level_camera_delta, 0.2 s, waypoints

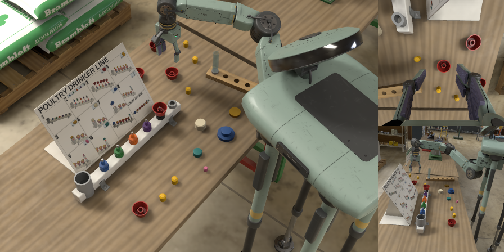R -78 1371 1409, 0 100 0, -78 0 63, 67. Base. Camera 1528, 0 79 61, 100 0 0

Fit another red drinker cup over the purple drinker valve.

R500499499 B525477500
